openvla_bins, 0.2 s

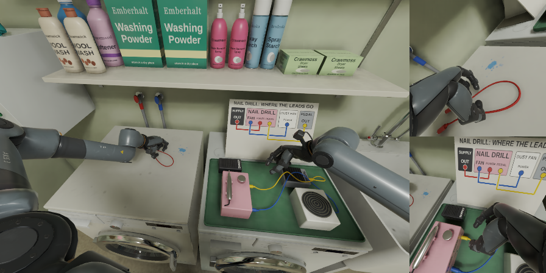R 251 114 575, -55 74 39, 19 -34 92, 16, tips 17 24 124, 26 69 125, 6 44 75, -13 41 67. L -235 88 812, 3 73 69, -46 62 -64, 13, tips 17 -26 108, 26 -67 108, 6 -44 74, -13 -40 66. Base. Camera 627, 0 -75 -66

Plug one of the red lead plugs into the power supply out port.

128 128 128 128 128 128 43 128 128 128 128 128 128 128 128 128 128 128 128 98 117 140 129 122 123 38 128 128 128 128 128 129 128 128 128 128 128 128 128 128 128
